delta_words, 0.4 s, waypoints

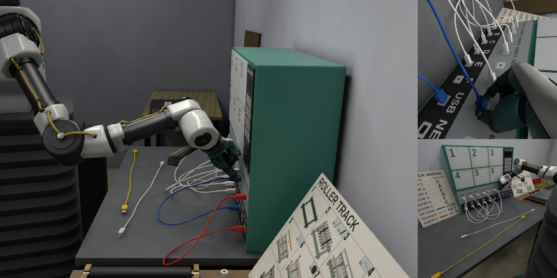R 84 423 1072, 64 76 4, -9 2 100, 3, tips 19 35 124, 16 61 126, 6 45 63, -11 43 56, -22 41 51. Base. Camera 1386, 1 28 96, 100 -2 0

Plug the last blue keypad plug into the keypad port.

R left 3 down 1 away 1 tipaway 3 cw 4 close 3t499520492i503477491m500500500r500500500l501500500 B500500500
